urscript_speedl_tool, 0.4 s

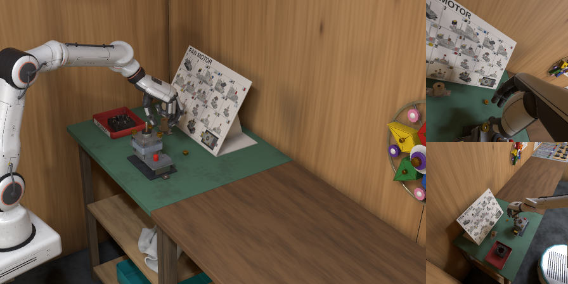R -161 1075 2042, 1 100 0, 100 -1 7, 35, tips 19 39 176, 34 95 178, 9 95 178, -14 57 94, -30 55 85. Camera 1217, 1 49 87, 100 -2 0

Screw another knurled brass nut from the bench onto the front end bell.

speedl(in_tool([-0.002, 0.000, -0.045, -0.01, 0.00, -0.09]), a=5)
rq_move(120)
set_thumb([0.005, 0.013, 0.000])
set_index([0.000, 0.000, 0.000])
set_middle([0.000, 0.000, 0.000])
set_ring([0.000, 0.000, 0.000])
set_little([0.000, 0.000, 0.000])
